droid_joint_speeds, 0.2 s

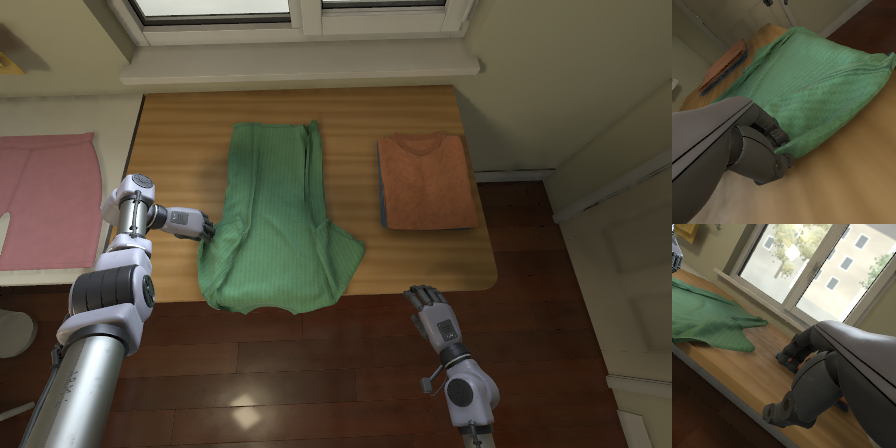R joints -45 4 125 55 -19 -52, 286 -198 74, 49 21 -85, 83 20 52, 55, tips 15 12 125, 24 82 126, 5 82 125, -14 82 122, -35 82 110. L joints 44 20 24 50 -86 -117, 506 386 15, 0 0 -100, 0 100 0, 0, tips 16 -45 122, 22 -60 125, 5 -58 124, -12 -55 122, -30 -56 109. Torso joints 600. Base. Camera 216 -2 847, 36 -1 -93, -4 -100 0

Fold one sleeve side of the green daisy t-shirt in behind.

[0.00, -0.01, 0.00, 0.01, 0.00, -0.01, 0.43, 0.000, 0.000, 0.000, 0.000, 0.000, 0.000, 0.000, 0.000, 0.000, 0.000, 0.000, 0.000, 0.000, 0.000, 0.000, -0.39, 0.05, 0.87, 0.13, -0.30, 0.41, 1.00, 0.000, 0.000, 0.000, 0.000, 0.006, -0.001, 0.000, 0.000, 0.000, 0.000, 0.000, 0.000, 0.000, 0.000, 0.000, 0.000, 0.000, 0.000, 0.00]
